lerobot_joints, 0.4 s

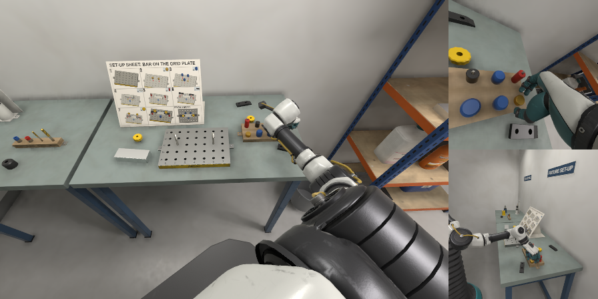R joints 9 44 74 10 -70 65, 414 -632 43, 0 0 -100, 36 -93 0, 37, tips 15 21 124, 24 72 125, 6 73 125, -10 40 66, -22 39 60. Torso joints 441. Base. Head -35 50. Camera 54 -51 679, 52 -37 -77, -58 -81 0
{"j1.pos": 9.1, "j2.pos": 43.6, "j3.pos": 74.4, "j4.pos": 9.8, "j5.pos": -69.6, "j6.pos": 64.9, "grip.pos": 38, "thumb_x.pos": 15.1, "thumb_y.pos": 20.9, "thumb_z.pos": 124.4, "index_x.pos": 23.6, "index_y.pos": 72.4, "index_z.pos": 124.9, "middle_x.pos": 6.0, "middle_y.pos": 72.8, "middle_z.pos": 124.9, "ring_x.pos": -9.9, "ring_y.pos": 40.3, "ring_z.pos": 66.4, "little_x.pos": -21.6, "little_y.pos": 39.0, "little_z.pos": 59.7, "t1.pos": 440.7, "forward.pos": 0.0, "left.pos": 0.0, "turn_left.pos": 0.0, "pan.pos": -35.4, "tilt.pos": 50.4}

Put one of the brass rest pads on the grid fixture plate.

{"j1.pos": 9.4, "j2.pos": 42.8, "j3.pos": 73.0, "j4.pos": 8.9, "j5.pos": -68.3, "j6.pos": 64.8, "grip.pos": 38, "thumb_x.pos": 15.2, "thumb_y.pos": 21.0, "thumb_z.pos": 123.8, "index_x.pos": 23.6, "index_y.pos": 72.6, "index_z.pos": 124.9, "middle_x.pos": 5.9, "middle_y.pos": 72.9, "middle_z.pos": 124.9, "ring_x.pos": -9.9, "ring_y.pos": 40.4, "ring_z.pos": 66.5, "little_x.pos": -21.1, "little_y.pos": 39.1, "little_z.pos": 60.2, "t1.pos": 440.7, "forward.pos": 0.0, "left.pos": -0.1, "turn_left.pos": 0.0, "pan.pos": -35.4, "tilt.pos": 50.4}
